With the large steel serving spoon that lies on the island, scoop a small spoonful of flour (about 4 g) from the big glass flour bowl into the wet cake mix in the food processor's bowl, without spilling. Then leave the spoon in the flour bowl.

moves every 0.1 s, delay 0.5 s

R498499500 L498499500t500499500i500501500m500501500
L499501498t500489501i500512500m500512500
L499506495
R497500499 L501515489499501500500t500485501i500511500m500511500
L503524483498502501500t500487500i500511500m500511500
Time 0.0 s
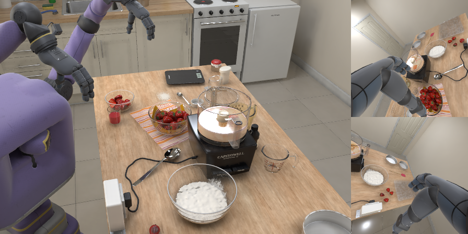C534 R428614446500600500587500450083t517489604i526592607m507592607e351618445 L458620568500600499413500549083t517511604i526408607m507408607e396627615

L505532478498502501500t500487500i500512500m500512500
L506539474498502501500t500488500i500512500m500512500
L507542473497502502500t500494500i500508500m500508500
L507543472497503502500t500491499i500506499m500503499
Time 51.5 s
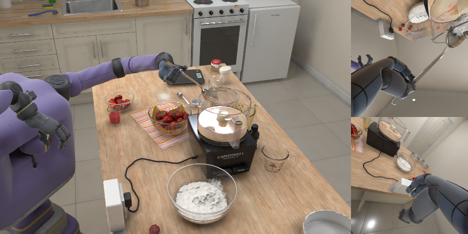C534 R397675469500600500597500475044t517511606i526570606m507570606e343635404 L494643538545435439534449579000t517467604i526455606m507455606e422682621

L499498498496496501500
L499497500498498500500
L498498500
hold
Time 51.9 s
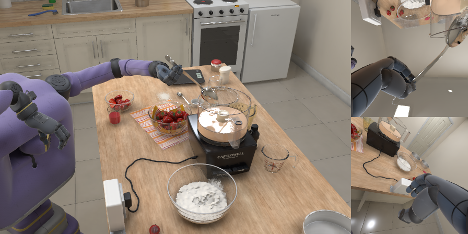C534 R397675469500600500597500475044t517511606i526570606m507570606e343635404 L496641537558428461521467592000t517467604i526455606m507455606e420683623

hold
hold
hold
hold
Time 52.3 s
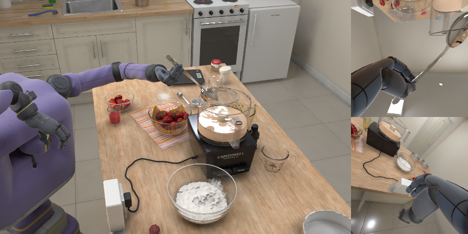C534 R397675469500600500597500475044t517511606i526570606m507570606e343635404 L496641537563428471515475596000t517467604i526455606m507455606e421687622

L497498499
hold
hold
hold
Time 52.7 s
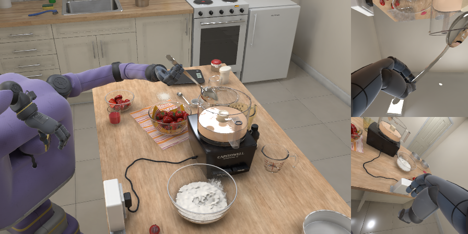C534 R397675469500600500597500475044t517511606i526570606m507570606e343635404 L496641537563428471515475596000t517467604i526455606m507455606e421687622

hold
hold
hold
hold
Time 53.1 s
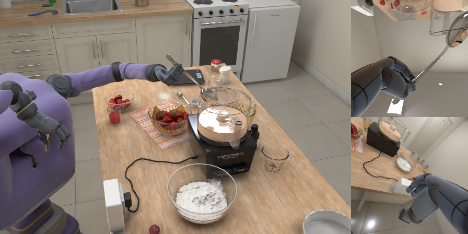C534 R397675469500600500597500475044t517511606i526570606m507570606e343635404 L496641537563428471515475596000t517467604i526455606m507455606e421687622

hold
hold
L497499500501501498500
L495499501502502497500
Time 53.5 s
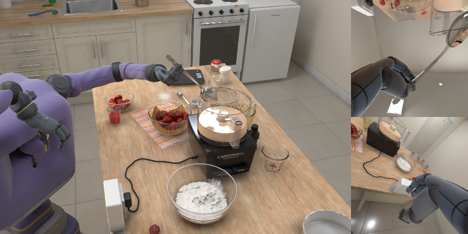C534 R397675469500600500597500475044t517511606i526570606m507570606e343635404 L496641537563428471515475596000t517467604i526455606m507455606e421687622

L493499502504505495500
L492499503506507493500
L491501504509508490500
L491502504511509489500
